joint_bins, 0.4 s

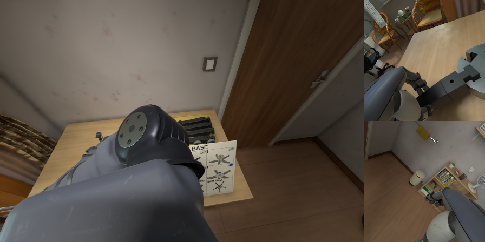R joints -3 124 18 121 101 -55 45, 462 -312 549, 0 0 -100, 100 0 0, 96, tips 15 -12 123, 21 106 124, 4 106 125, -13 107 122, -28 104 102. L joints -58 0 59 91 25 -90 143, -245 489 56, -5 8 -100, 90 44 -1, 25, tips 14 -28 123, 23 -68 125, 5 -68 124, -10 -43 56, -22 -42 51. Torso joints 876. Base. Head 72 48. Camera 75 75 786, 21 63 -74, 95 -32 0

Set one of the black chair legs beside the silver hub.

128 129 128 129 128 128 129 255 128 128 128 128 128 128 128 128 128 128 128 128 128 128 128 133 129 126 121 123 134 130 28 128 128 128 128 128 128 128 128 128 128 128 128 128 128 128 128 128 128 128 128 128
